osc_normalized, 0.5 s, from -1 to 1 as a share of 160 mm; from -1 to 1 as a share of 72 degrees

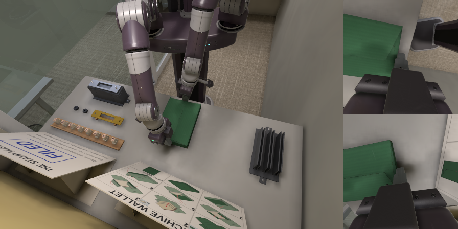R 562 -107 35, 5 17 -98, 95 -31 -1, 0. L 337 -30 35, -5 -16 -99, -95 31 -1, 0. Base. Camera 873 -5 722, -54 -11 -83, -3 99 -11

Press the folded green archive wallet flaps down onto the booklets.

[-0.004, 0.006, 0.001, 0.000, 0.000, 0.000, 1.00, 0.005, -0.004, 0.000, 0.000, 0.000, 0.000, 1.00, 0.000, 0.000, 0.000]
